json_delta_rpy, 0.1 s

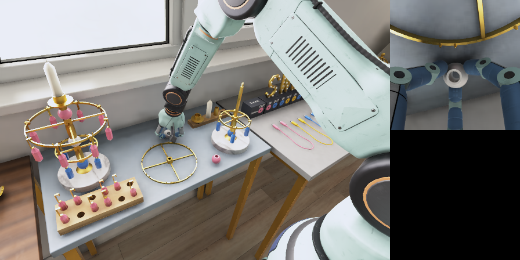R 580 53 22, 35 -5 -94, 77 58 26, 26, tips 0 -18 146, 17 10 146, -21 12 147. Base. Camera -16 363 574, 63 -46 -62, -54 -84 7

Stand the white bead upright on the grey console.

{"arm": {"position": {"x": -2.1, "y": 0.0, "z": 5.7}, "grip": 0.08}}
